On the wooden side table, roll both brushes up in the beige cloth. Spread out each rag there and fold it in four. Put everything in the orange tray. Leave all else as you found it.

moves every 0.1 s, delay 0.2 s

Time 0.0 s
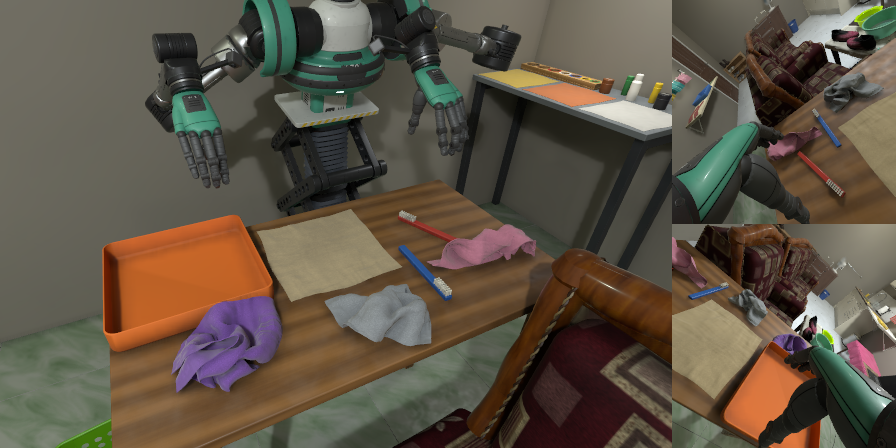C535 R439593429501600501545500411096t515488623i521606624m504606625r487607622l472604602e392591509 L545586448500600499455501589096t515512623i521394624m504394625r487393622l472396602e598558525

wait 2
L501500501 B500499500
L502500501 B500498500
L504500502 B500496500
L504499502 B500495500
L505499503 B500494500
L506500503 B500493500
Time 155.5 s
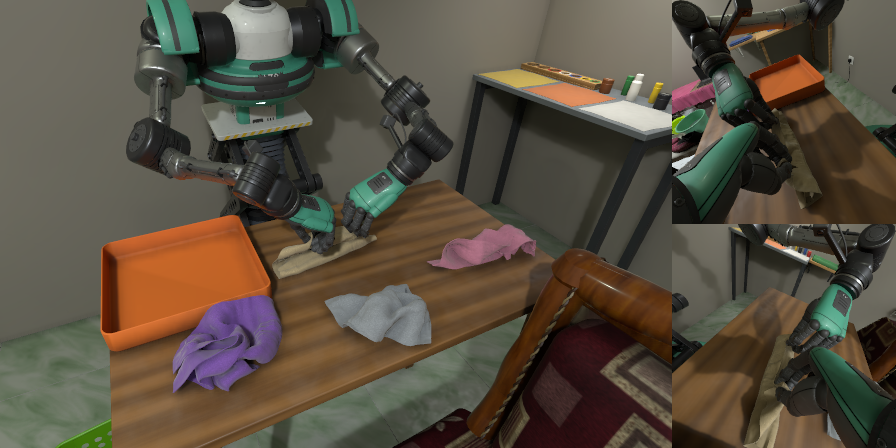C535 R485624412487595527592502539000t516545622i521558625m504555624r488552621l472554609e410588442 L510623425486595527586498552000t516455621i521442624m504442624r487445622l472443610e540584504

R504507493501500501500 L504508494501500500500
R503507494501500501500 L504508494501500500500
R503507494 L503507494
R502508494 L503507494501499500500
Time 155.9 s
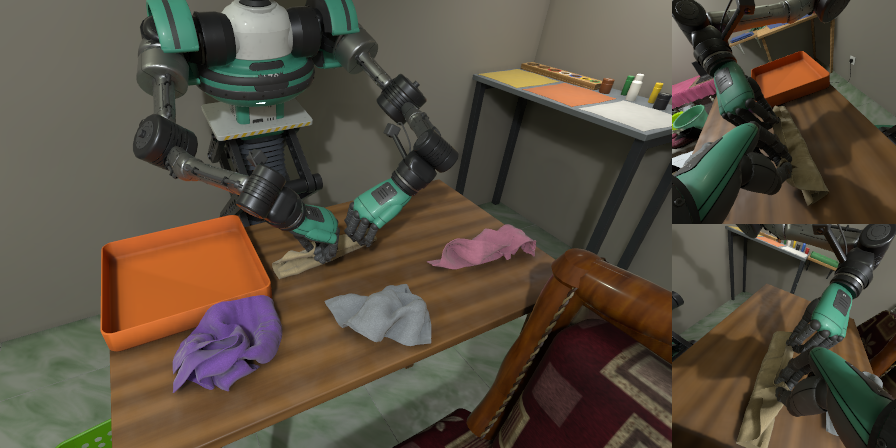C535 R486627409485595529592503538000t516545622i521558625m504555624r488552621l472554609e415586441 L511626422486595529585497552000t516455621i521442624m504442624r487445622l472443610e537583501

R502508494500500500500 L503508495
R503508495501500501500 L503508495
R502508496 L503508495500500500500
R502507496 L502507496
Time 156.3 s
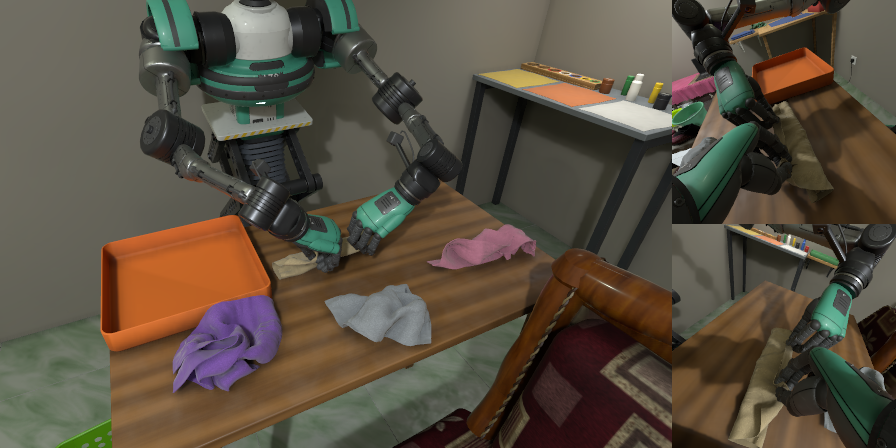C535 R487631407485594530592503538000t516545622i521558625m504555624r488552621l472554609e419584441 L512630420485594530585497553000t516455621i521442624m504442624r487445622l472443610e534581498

R501507497 L501506497
R501504497 L501505498500500500500
L501503499
hold
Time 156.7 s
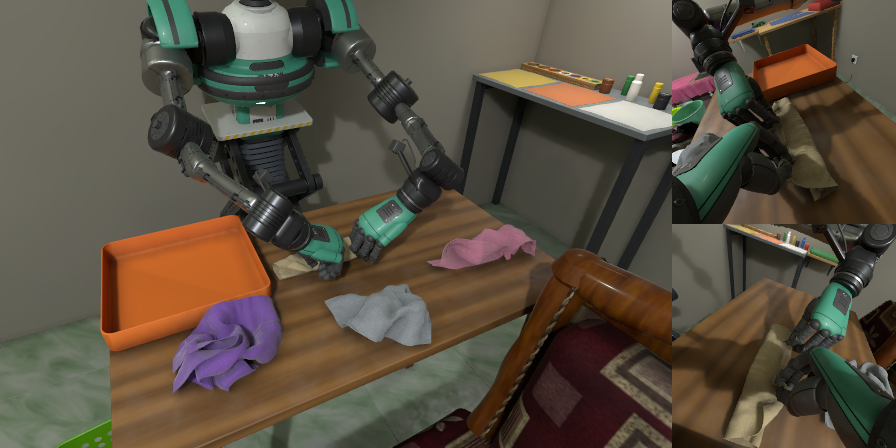C535 R488634405484594531592503538000t516545622i521558625m504555624r488552621l472554609e422582442 L513633418485594530585497553000t516455621i521442624m504442624r487445622l472443610e531579495

hold
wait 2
R500500499 L501500500t500498500
R500500498t500502499i499495499m500499500r500502500l500502500 L502500499500501500500i500504499
R500500497499500499500t500495501i499499500m500502501r500505500l500505500 L502499499499501500500t500502501i500502500m500500501r500498500l500498500
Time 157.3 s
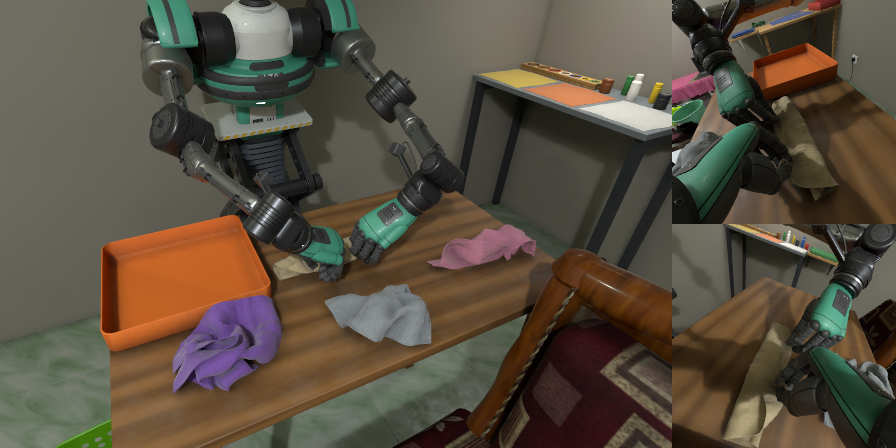C535 R488634405484594531592503538000t516545622i521558625m504555624r488552621l472554609e422582442 L513633418485594531585497553000t516455621i521442624m504442624r487445622l472443610e530579495

R499500497t499490502i500501500m500504501r500507500l500507500 L502499499t500509502i500499500m500498501r500495500l500495500
R499500497498500499500t499487502i500504500m500507501r500508500l500507500 L503500499498500499500t500513502i500496500m500496501r500493500l500494500
R500499497498500499500t500493501i500502500m500503500r500504500l500503500 L502499498498500499500t499510502i500497501m500497501r500495500
R500499497497500499500t500493500i500505500m500505500r500506500l500506500 L502500499497500499500t499509501i500495500m500496500r500495500l500494500
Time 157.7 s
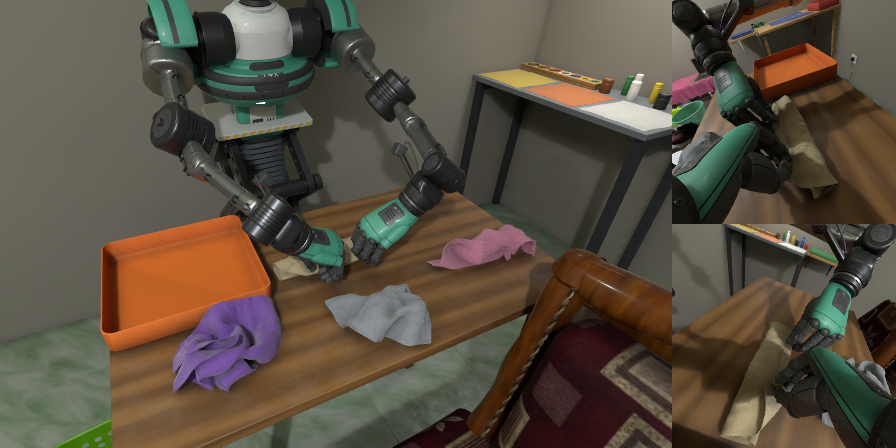C535 R488634404485594530593503538005t515539624i521558625m504558625r488558621l472560609e422581441 L514633418485594530585497552004t516460623i521441625m504441625r487442622l472440610e530578494

R500499497497500498500t500498500i500502500m500502500r500502500l500503500 L502499499497500499500t500505501i500497500l500496500
R499500498497500498500t500495500i500505500m500505500r500505500l500506500 L503499499497500498500t500505500i500496500m500496500r500496500l500495500
R500499497496500498500t500497500i500502500m500502500r500502500l500502500 L503499498496500498500l500498500
R501499496495500498500t500496500i500504500m500504500r500504500l500504500 L503500497495500497500t500503500i500497500m500497500r500497500l500497500
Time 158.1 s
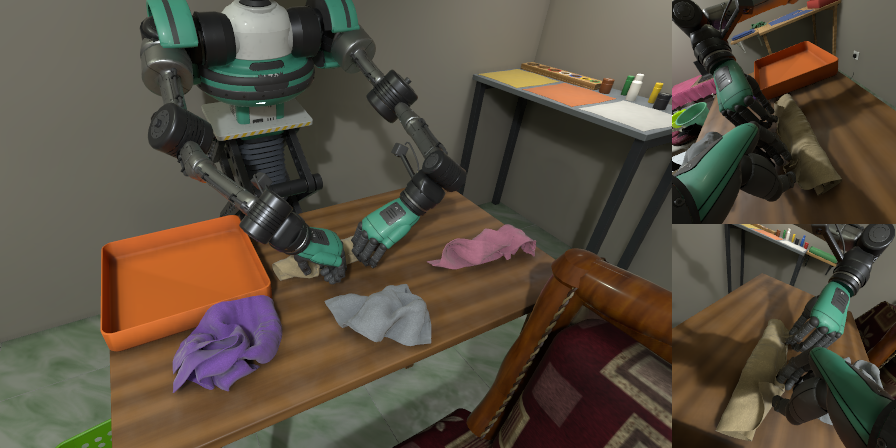C535 R488634402487596526593502538017t515531624i521563625m504563625r488563621l472566609e420582441 L515633417487596526585498552019t515470624i521436625m504436625r487436622l472434610e532579496

R502498495494500497500i500502500l500502500 L504499496494500497500
R503498494494501496500t500497500i500503500m500503500r500503500l500503500 L504498494494499496500t500502500i500498500m500498500r500498500l500498500
R503497493493501496500i500502500m500502500r500502500 L504497493493499496500t500503500i500498500m500497500r500497500l500498500
R502496493493501497500t500498500i500502500m500502500r500502500l500502500 L503496495493499496500
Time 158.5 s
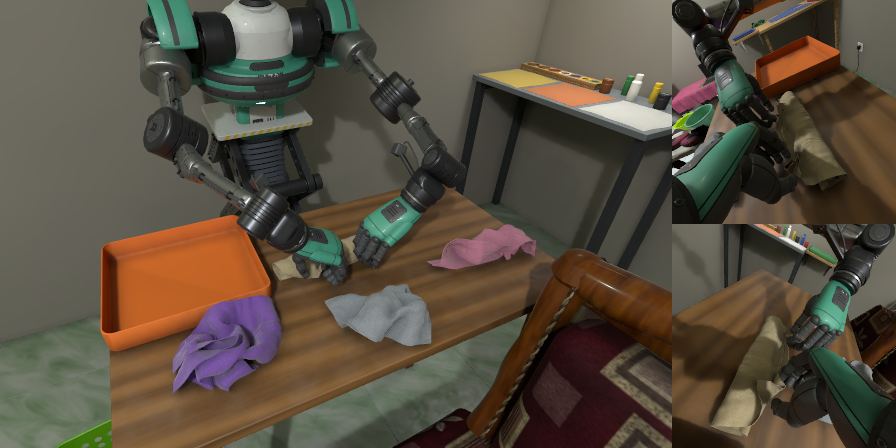C535 R489634400491598519593502537025t515527624i521567625m504567625r488567621l472569609e418584441 L517633415491598519585498552025t515473624i521433625m504433625r487433622l472430610e534581498

R500496496493501497500t500497500i500503500m500502500r500502500l500503500 L503496497494499497500t500503500i500497500m500498500r500497500l500497500
R499494498495503498500m500502500r500502500 L502494499495497498500i500498500
R497493499496506498500t500497500i500502500m500502500r500502500l500502500 L502492502496496498500t500502500i500497500m500498500r500498500l500497500e514503513
R496489500497509498500t500497500i500502500m500503500r500503500l500502500 L502489504496494498500
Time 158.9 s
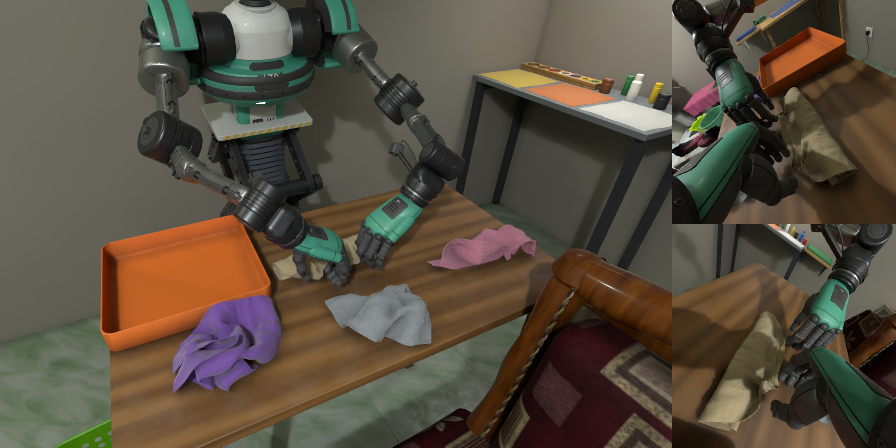C535 R489633398495599510593501536030t515524624i521570625m504570625r487570621l472572609e413587441 L518632413495599510584498554031t515476624i521430625m504430625r487429622l472428610e537583501

R493487501497512498500i500502500m500503500r500503500l500502500 L503488505497492498500t500503500i500498500m500497500r500498500l500498500
R492484500497514499500t500497500i500503500m500503500r500503500l501503500 L503485505497490499500
R491483500497516499500i500503500m500502500r500502500 L504483504498488499500t500503500i500498500m500497500r500498500l500498500
R492481500497518499500t501497500i500503500m500503500r500503500l500503500e474503501 L505482505498487499500
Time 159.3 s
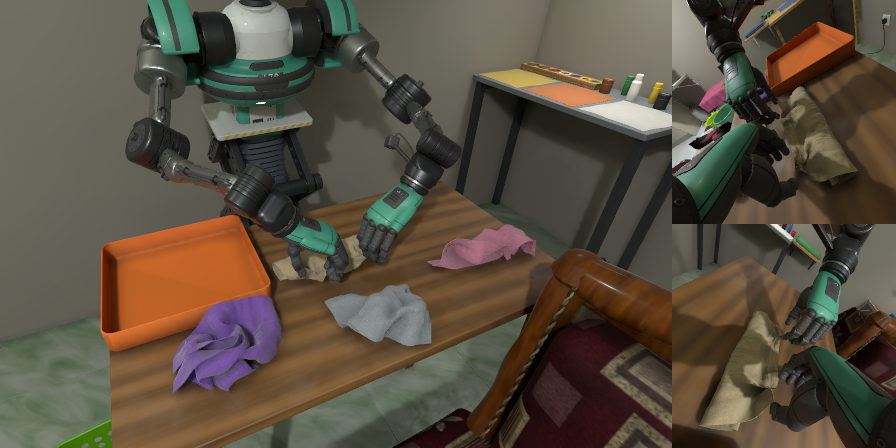C535 R488628397499600506597500522036t514521624i521572625m504573625r487573622l472575609e404591442 L519627414497600505579499562036t514478624i521428625m504428625r487427622l472425610e544585508

R491481501498518499500e476502501 L505483505498487498500t501502500i500497500m501498500r500497500l500497500
R491482501498517500500t500496500i500503500m500503500r500503500l500503500 L504483506499488498500i500498500
R491483500498517500500 L504483505499489499500t500503500i500498500m500498500r500497500l500497500
R493485500499515500500t500496500i500503500m500503500r500503500l500504500 L504485505499490499500t500502500
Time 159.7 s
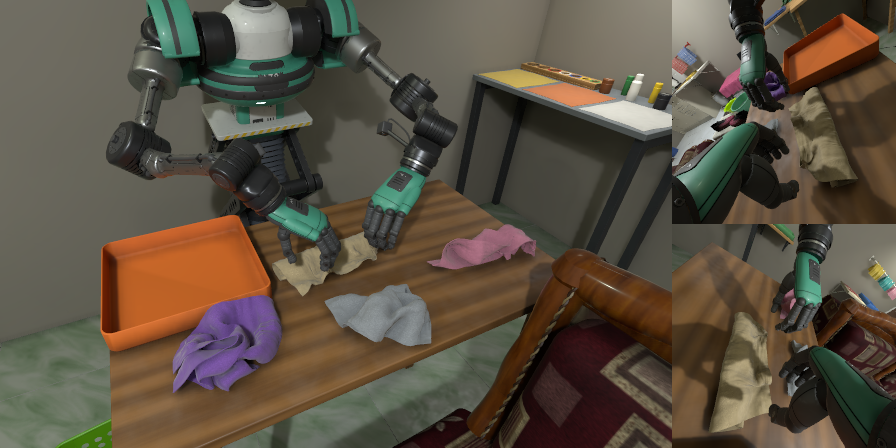C535 R484621397500600502600500498042t515518624i521576625m504576625r487576622l472578609e395592443 L521620415499600501566500575041t515481624i521425625m504425625r487425622l472423610e549585514

R494487501500513500500 L503488504499491500500i500499500
R496492501500508500500l500502500 L501493503500494500500
L500497501
hold
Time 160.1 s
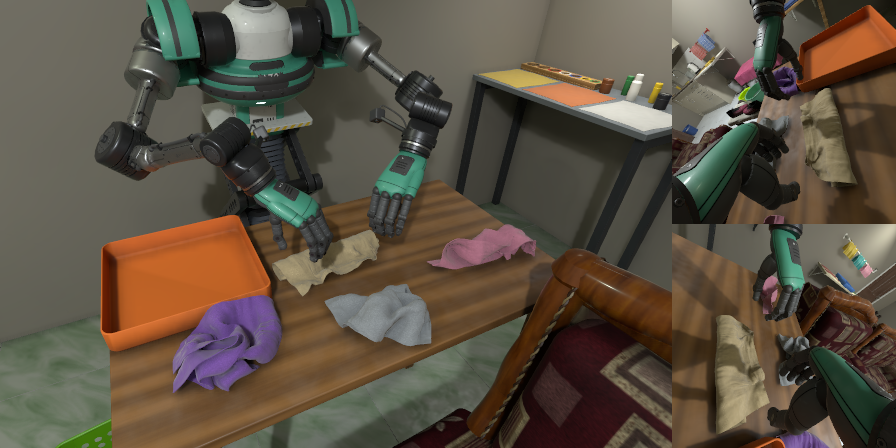C535 R481615397500600501598500478049t515514624i521579625m504579626r487579622l472582609e391592444 L523615417500600500556501583044t515483624i521424625m504423625r487423622l472421610e552584517

hold
hold
hold
R501500501
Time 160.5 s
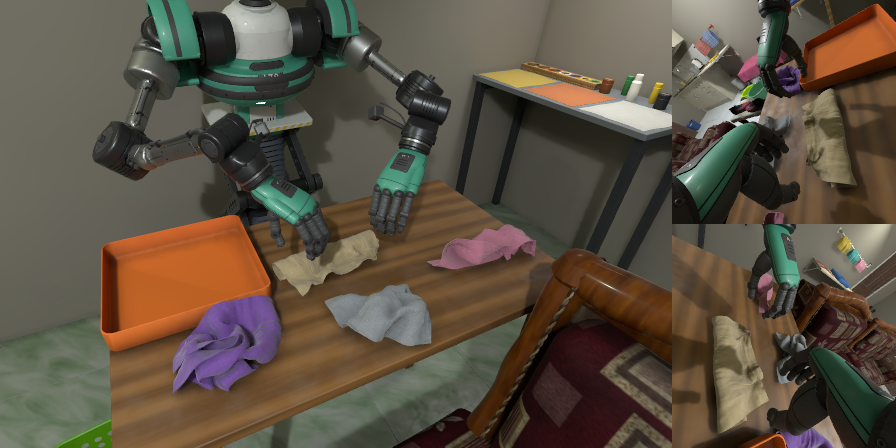C535 R481615397500600501597500477050t515514624i521579625m504579626r487580622l472582609e391592444 L523615417500600500555500584044t515483624i521423625m504423625r487422622l472421610e552584517

hold
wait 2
R501500503500503500500t500499500i500501500m500501500r500501500l500501500 L507497503500497500500
R503500506499507500500t500498500i500502500m500502500r500502500l500502500 L514493505500494500500
R505501509499510500500i500502500 L521491508500491500500
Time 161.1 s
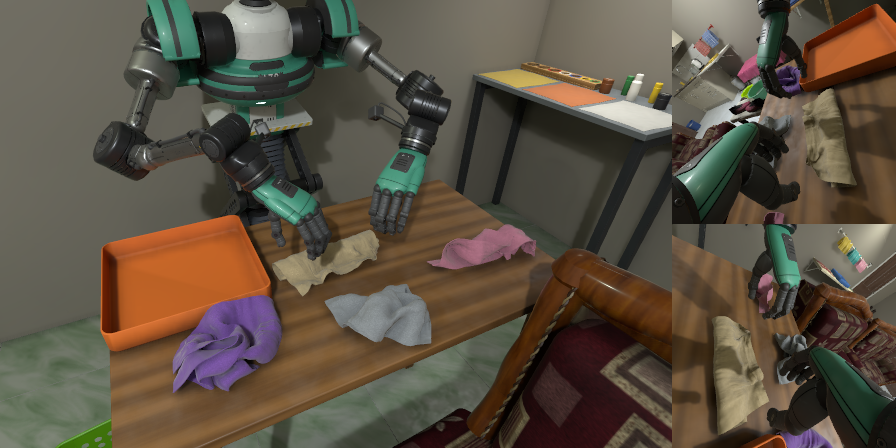C535 R481615397500600501597500476050t515514624i521579625m504579626r487580622l472582609e391592444 L523614417500600500554500584044t515483624i521423625m504423625r487422622l472421610e552584517

R507502511500512500500t500498500i500503500m500502500r500502500l500502500 L523490509500490499500
R507502512500513500500i500502500r500502500 L525489509500490499500
R508503512500514500500t500498500i500502500m500502500r500502500l500501500 L525489508500490500500
R508503512499514500500r500502500l500501500 L523490508500490500500
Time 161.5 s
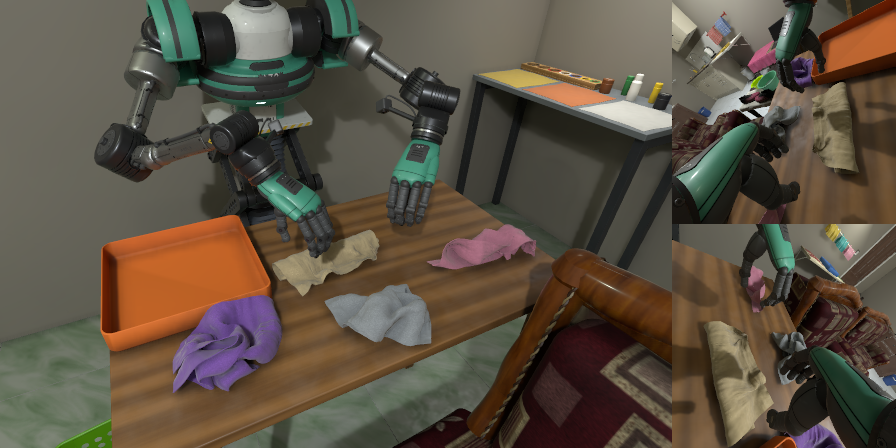C535 R484616401500600500592500461055t515512624i521582625m504582626r487582621l472585609e390594445 L533610421500600500542500591044t515483624i521423625m504423625r487422622l472421610e556583522

R508504513499514500500 L522491508500491500500
R508504513500513500500 L519492507500493500500
R509505513500513500500t500499500i500501500m500501500 L517493506501494500500
R510505513500514500500 L516494505501495500500
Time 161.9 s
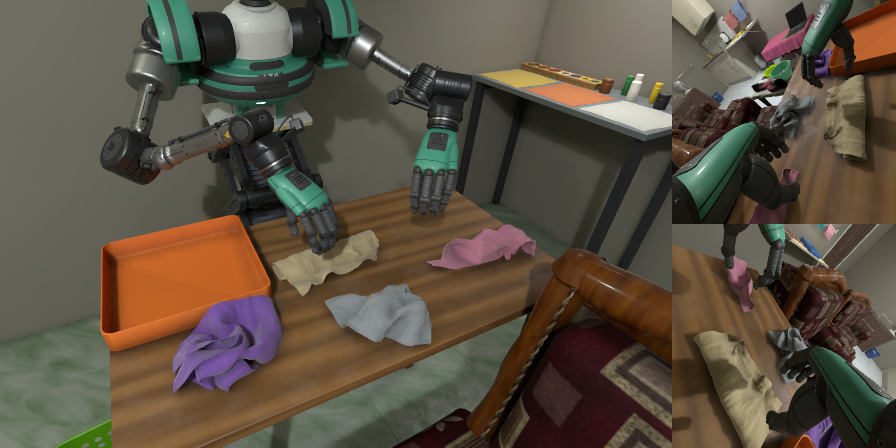C535 R487617406500600500583500444057t515511624i521583625m504583625r487584621l472586609e392597447 L542607424500600500531500595044t515483624i521423625m504423625r487422622l472421610e559581527

R511505515500515500500 L516494505500495500500
R511506515500515500500 L515495505500496500500
R512507516500514500500r500501500l500501500 L514495505500496500500
R510509514500513500500 L513495504500496500500
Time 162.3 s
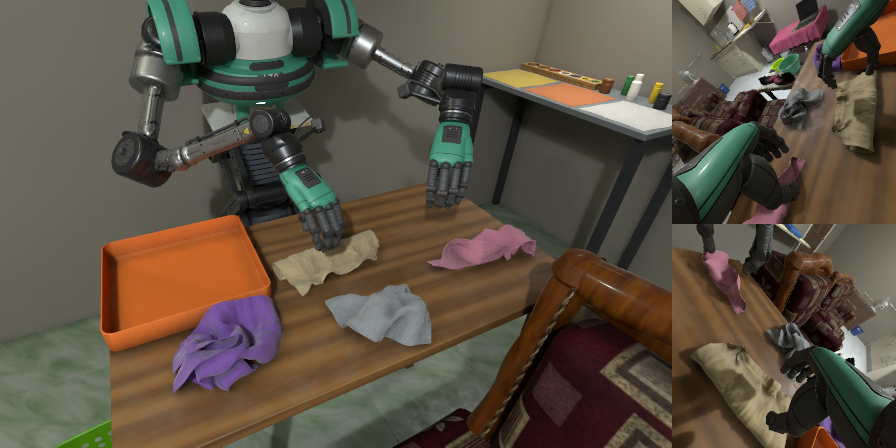C535 R491620412500600500569500428059t515510624i521584625m504584625r487584621l472586609e397601450 L548605426500600500524500597044t515483624i521423625m504423625r487422622l472421610e560580529

R509510513500512500500 L513495504500496499500e505494506
R507512510500511500500 L513495504500495499500
R506514508500509500500 L513494504500493500500
R503519506500507500500 L512494504500491500500
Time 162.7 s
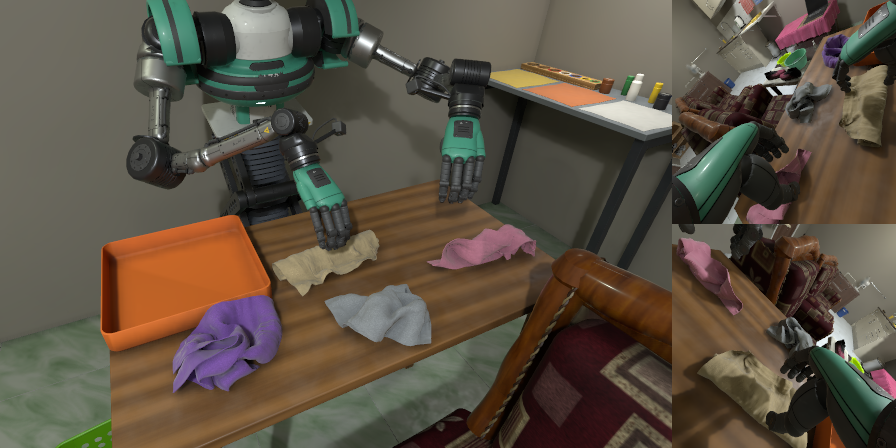C535 R495624417500600500556500417059t515510624i521584625m504584625r487585621l472587609e402604453 L554603427501600500518500598044t515483624i521423625m504423625r487422622l472421610e562578531

R501522505499505500500 L511494503500490500500
R500516503499503500500 L507496502500493500500
R500507501 L502498501500497500500
hold
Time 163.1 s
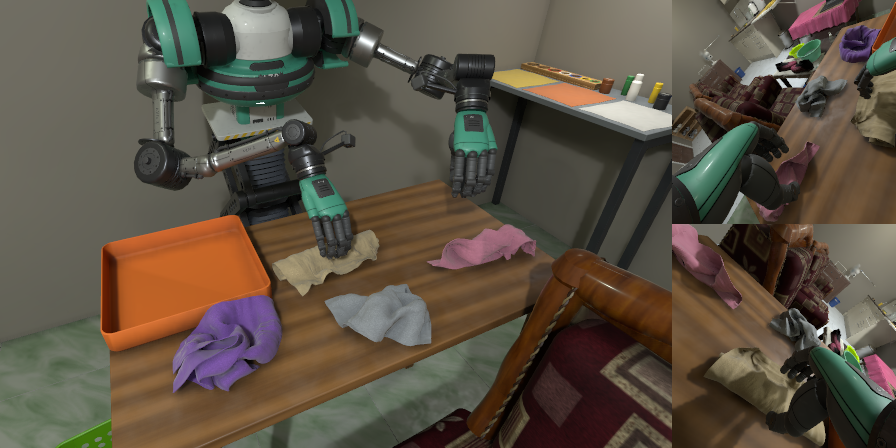C535 R496631419500600499549500413059t515510624i521584625m504584625r487585621l472587609e403607456 L558601428500600500506500600044t515483624i521423625m504423625r487422622l472421610e563577533

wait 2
R500500500
R500502500
R500503500
R500504500
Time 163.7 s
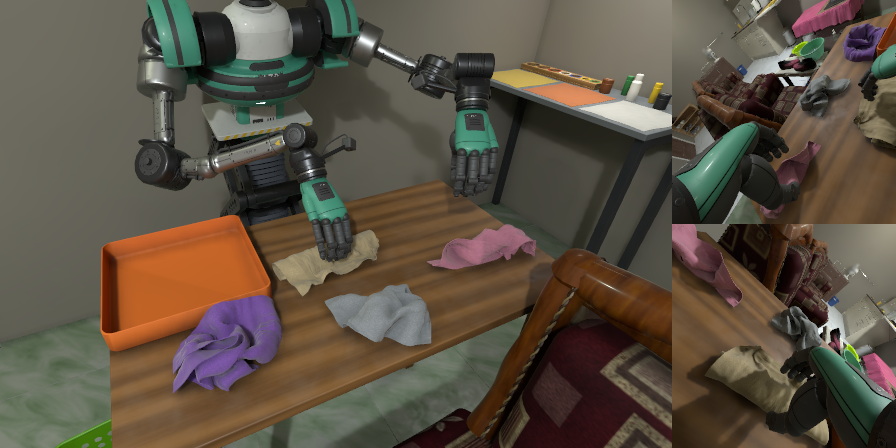C535 R496632419500600499549500413059t515510624i521584625m504584625r487585621l472587609e403607456 L558601429500600500506500600044t515483624i521423625m504423625r487422622l472421610e563577533

R500505500
R500506500
R499506500e497499499
R499506500
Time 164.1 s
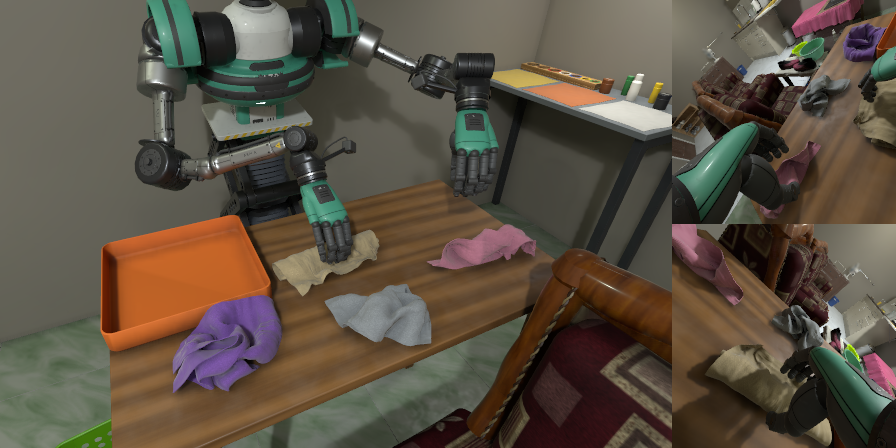C535 R496633419500600499549499413059t515510624i521584625m504584625r487585621l472587609e403607456 L558601428500600500506500600044t515483624i521423625m504423625r487422622l472421610e563577533

R500505500500501499500
R500504500
R500502500
hold
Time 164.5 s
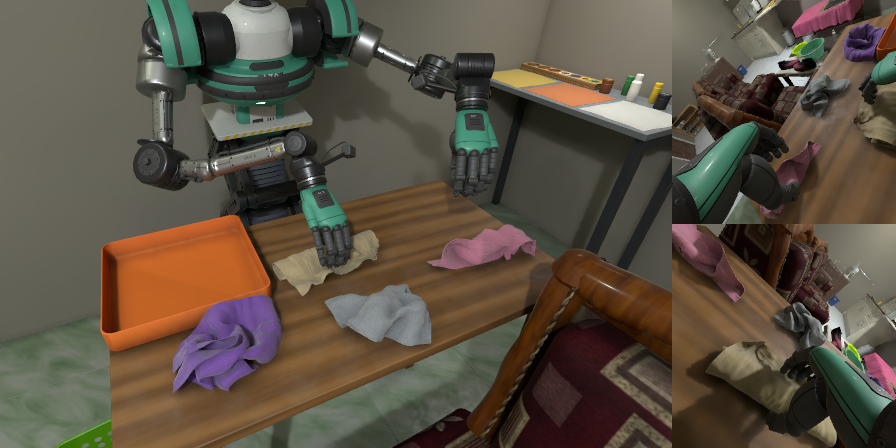C535 R496636419500600499548499412059t515510624i521584625m504584625r487585621l472587609e402607456 L558601428500600500506500600044t515483624i521423625m504423625r487422622l472421610e563577533

hold
Rt500502500i500498500m500498500r500497500l501497500
Rt500506500i500497500
Rt500503500i500498500m500498500r500498500l500498500
Rt500502500r500494500l500495500
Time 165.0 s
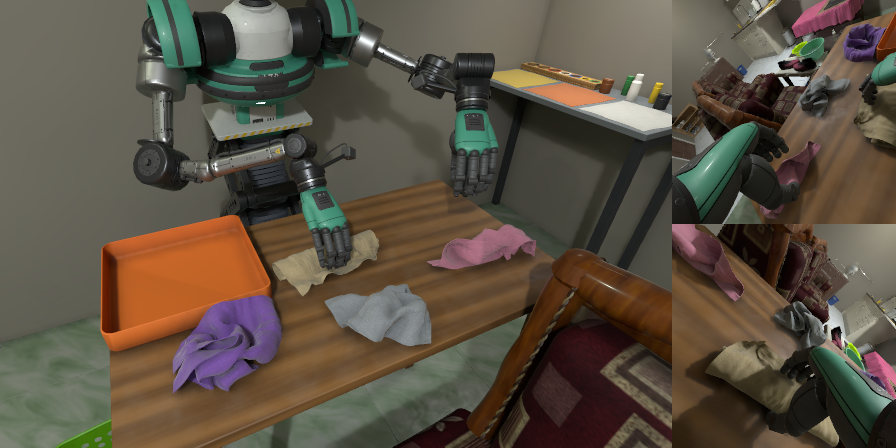C535 R496637419501600499548499412055t515512624i521582625m504582625r487583621l473584609e402607457 L558601428500600500506500600044t515483624i521423625m504423625r487422622l472421610e563577533

Rt501507500i500495500m500497500r500493500l500494500
Rt500501500i500499500m500499500r500497500l500497500
Rt500507500i500496500m500497500r500497500l500497500
Rt500498500i500499500r500502500l500502500
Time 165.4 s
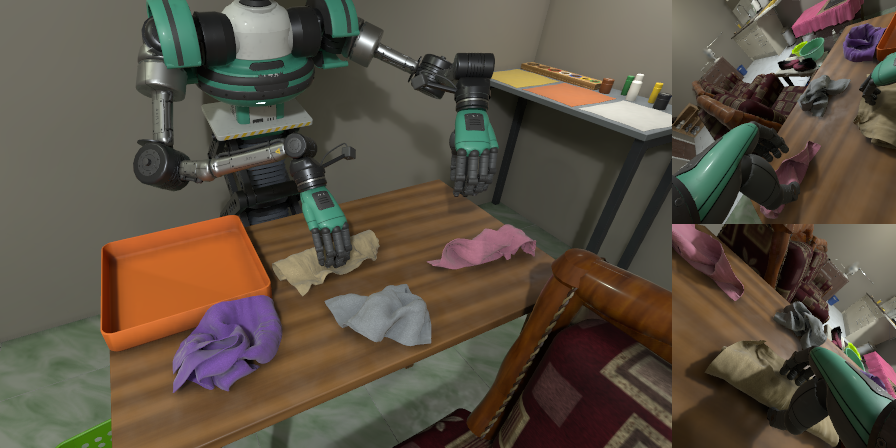C535 R496636419501600499548499412047t515517624i521579625m504580626r487577622l473579609e402607457 L558601428500600500506500600044t515483624i521423625m504423625r487422622l472421610e563577533

Rt500501500i500497500m500497500r500499500l500499500
Rt500502500r500496500l500496500
Rt500510498i500495499m500498499
Rt501517497i500492499m500496499r500496500l500496500
Rt501516497i500491499m500495499r500498500l500497500
Rt501512498i500493499m500495499r500497500l500497500
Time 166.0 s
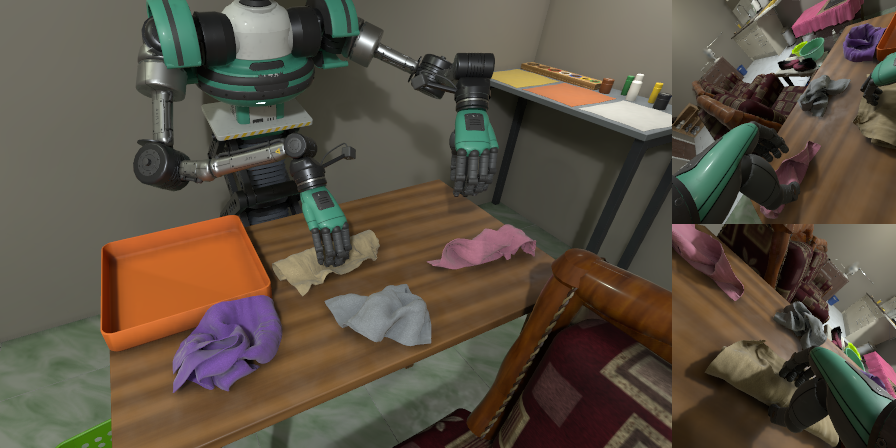C535 R496636419501600499548499412037t515523623i521574625m504577625r487573622l472575609e402607457 L558601428500600500506500600044t515483624i521423625m504423625r487422622l472421610e563577533

Rt501510498i499493499m500495500r500496500l500496500
Rt501510498i499491499m500496500r500496500
Rm500496500r500496500l500497500
Rt501511497i500490498m500495499r500496500l500498500
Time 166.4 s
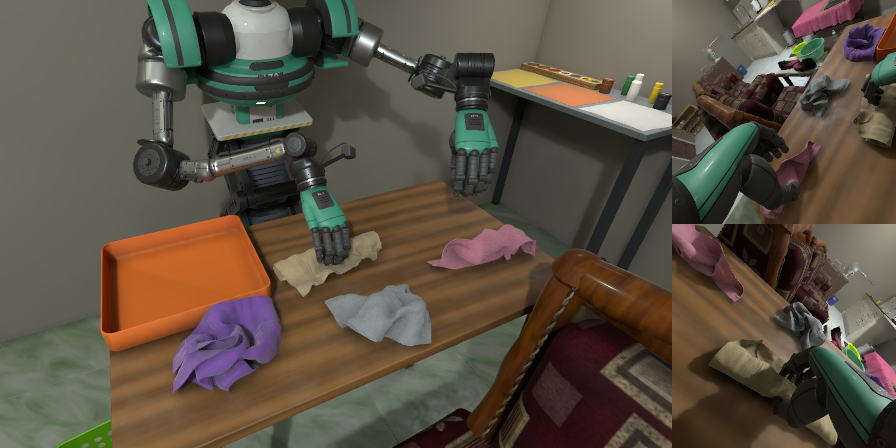C535 R496636419501600499548499412027t516530623i521571625m504572624r487571622l472572609e402607456 L558601429500600500506500600044t515483624i521423625m504423625r487422622l472421610e563577533

Rl500498500
Rr500497500l500498500
hold
Rt501512497
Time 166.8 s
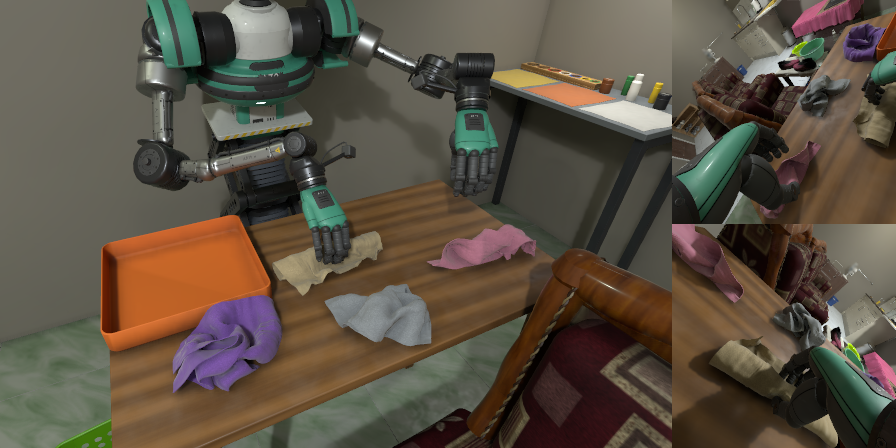C535 R496636419501600499548499412026t516530623i521571625m504571625r487568622l472568609e402607456 L558601429500600500506500600044t515483624i521423625m504423625r487422622l472421610e563577533

hold
Rm500496499
Ri500490498
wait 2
Rr500497499
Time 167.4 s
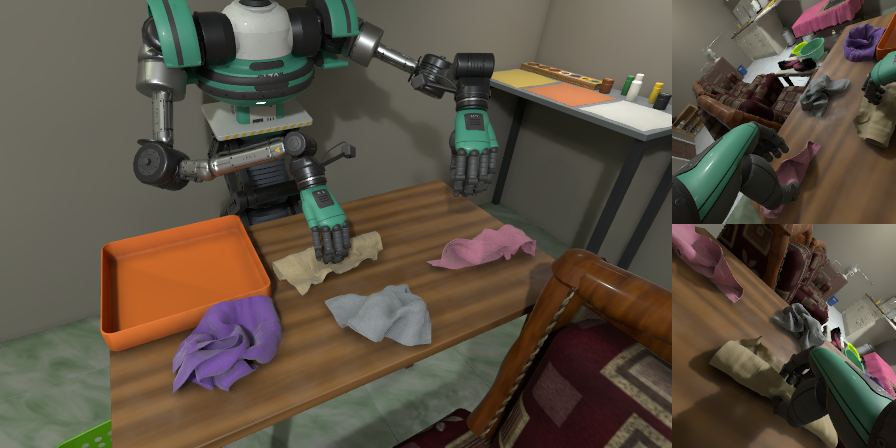C535 R496635419501600499548499412025t516530623i521570625m504570625r487568622l472567609e402607456 L558601429500600500506500600044t515483624i521423625m504423625r487422622l472421610e563577533

Rt501512497
hold
R499505501501500501500t501510497l500499500
Rt501511497m500496499
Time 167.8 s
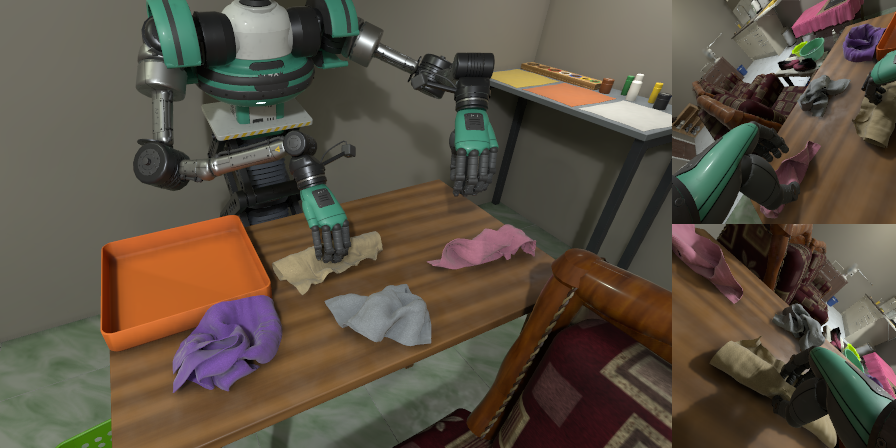C535 R496635419501600499548498412022t516532623i521567625m504570625r487566622l472567609e402607456 L558601429500600500506500600044t515483624i521423625m504423625r487422622l472421610e563577533

Rt501512497m500495499
hold
Ri499492499r501498500
Rr501497500l501499500
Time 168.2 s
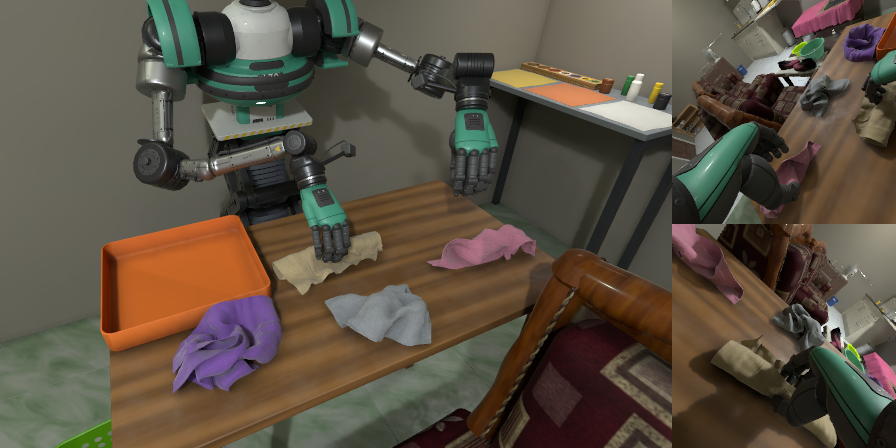C535 R496635419501600499548498412020t516533623i521567625m504569625r487566622l472567609e402607456 L558601429500600500506500600044t515483624i521423625m504423625r487422622l472421610e563577533

hold
Rt501510497i500492498m501495499r500498500l500498500
Rt501511497i500492498
hold
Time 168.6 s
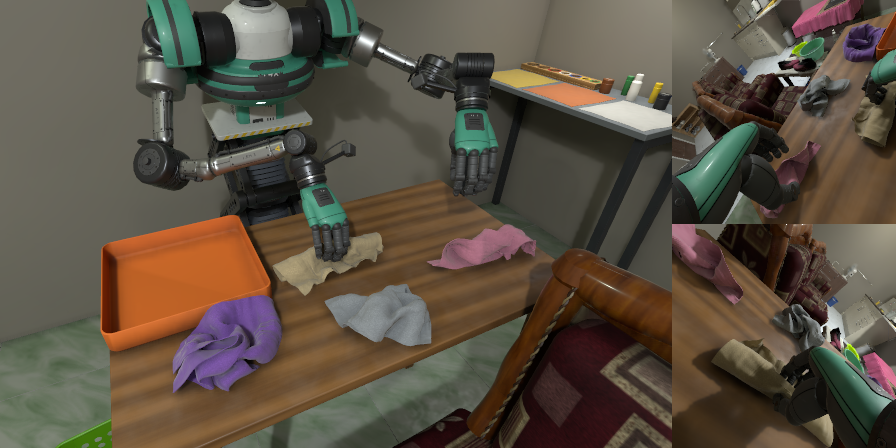C535 R496635419501600499548498412019t516534623i521567625m504568624r488564622l473566609e402607456 L558601429500600500506500600044t515483624i521423625m504423625r487422622l472421610e563577533

Ri500492498
Ri500491498m500495500r500499500
hold
Rr500498500
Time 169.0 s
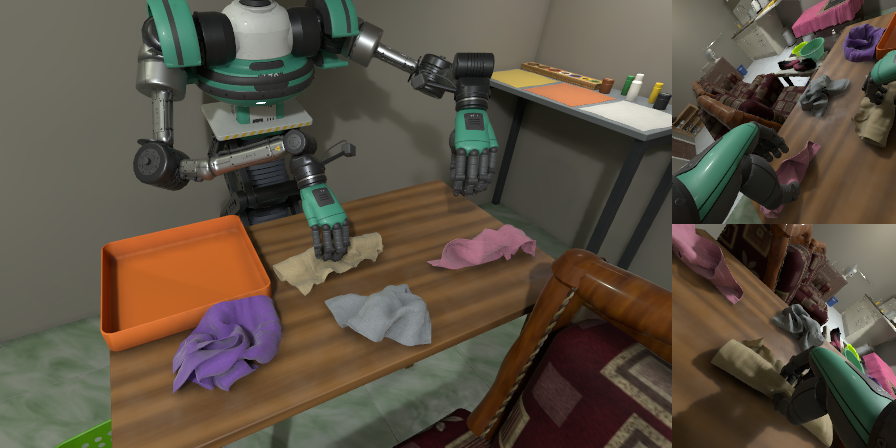C535 R496635419501600499548498412018t516534623i521566625m504568624r488563622l472564609e402607456 L558601429500600500506500600044t515483624i521423625m504423625r487422622l472421610e563577533

Rt501512496l500499500
Rm500495499
Rt501515495i499490497
R499506500m500494499
R499504500
R499503500i500490497
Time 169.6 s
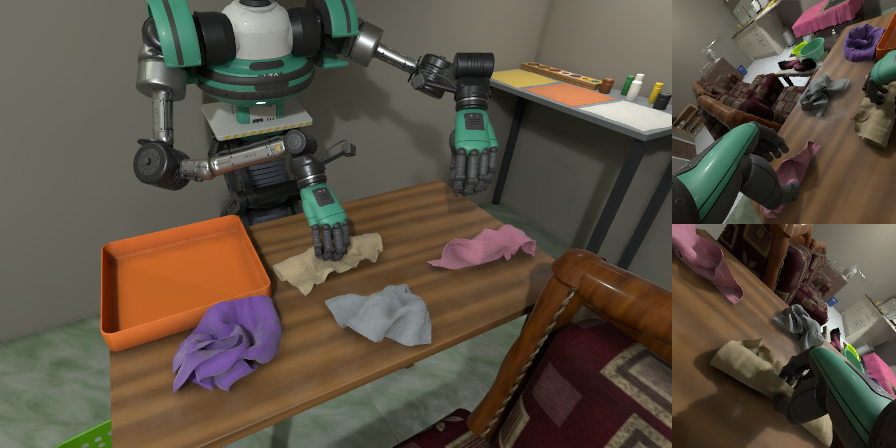C535 R496635419501600499548498412017t515534623i521566625m504567624r488563622l472564609e402607456 L558601429500600500506500600044t515483624i521423625m504423625r487422622l472421610e563577533

R499501500
R499499500t502515495
R499496500r500499500
R499497501t501511496l501499500
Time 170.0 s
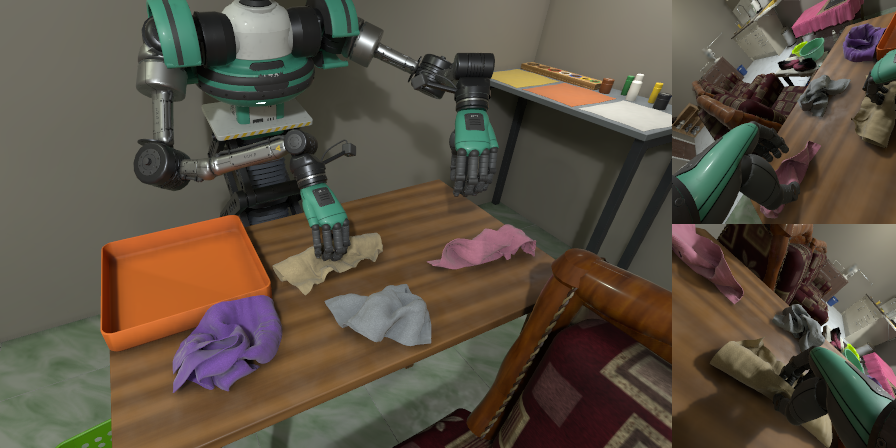C535 R496635419500600499548499412016t515534623i521565625m504566625r488562622l472564609e402607456 L558601429500600500506500600044t515483624i521423625m504423625r487422622l472421610e563577533

R500496500t500504499i500496499m500498500r500498500l501498500
R500495500t500501500
R500492499t500502500m500499500r500498500
R500491500t501503500i500497500l500499500
